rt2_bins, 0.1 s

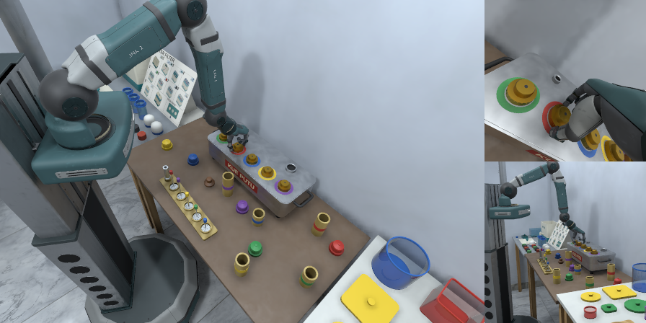R 504 216 142, 0 0 -100, 91 41 0, 32, tips 14 14 125, 15 78 125, 7 44 70. Camera 330 -589 900, 17 68 -72, 98 -18 6

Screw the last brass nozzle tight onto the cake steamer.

0 128 128 128 128 128 128 167 128 128 128 128 128 128 128 128 128
